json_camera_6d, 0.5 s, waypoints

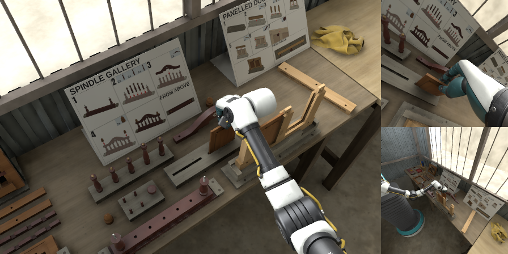R 110 -12 1097, 0 58 82, -57 -67 48, 2, tips 15 36 125, 24 53 126, 6 53 125, -9 40 63, -21 39 57. Base. Camera 1051, 0 -58 -82
{"arm": {"position": [0.110, -0.012, 1.097], "rotation": [-0.825, 0.462, -0.325, -0.565, -0.672, 0.479], "gripper": 0.002, "thumb": [0.015, 0.036, 0.125], "index": [0.024, 0.053, 0.126], "middle": [0.006, 0.053, 0.125], "ring": [-0.009, 0.040, 0.063], "little": [-0.021, 0.039, 0.057]}, "base": [0.000, 0.000, 0.000]}

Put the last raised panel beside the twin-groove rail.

{"arm": {"position": [0.133, -0.056, 1.054], "rotation": [-0.825, 0.466, -0.320, -0.566, -0.667, 0.485], "gripper": 0.000, "thumb": [0.017, 0.050, 0.120], "index": [0.022, 0.047, 0.123], "middle": [0.005, 0.049, 0.123], "ring": [-0.009, 0.040, 0.058], "little": [-0.021, 0.040, 0.053]}, "base": [0.000, 0.000, 0.000]}
